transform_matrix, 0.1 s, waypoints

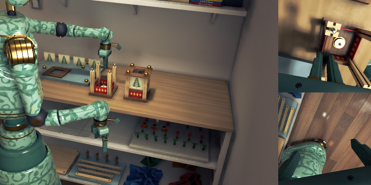R 370 -297 722, 0 0 -100, 0 -100 0, 110. L 575 165 939, 1 0 -100, -63 -78 0, 11. Base. Camera -17 -1366 1625, 43 77 -47, 89 -46 6
right matrix: 1.000 0.000 0.000 0.370 0.000 -1.000 0.000 -0.297 0.000 0.000 -1.000 0.722; gripper: 0.110
left matrix: 0.777 -0.630 0.007 0.575 -0.630 -0.777 -0.004 0.165 0.008 -0.001 -1.000 0.939; gripper: 0.011
base: 0.000 0.000 0.000

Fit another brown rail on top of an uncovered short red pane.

right matrix: 1.000 0.000 0.000 0.370 0.000 -1.000 0.000 -0.297 0.000 0.000 -1.000 0.723
left matrix: 0.777 -0.629 0.020 0.575 -0.629 -0.777 -0.009 0.166 0.021 -0.005 -1.000 0.895; gripper: 0.000
base: -0.001 0.000 0.000
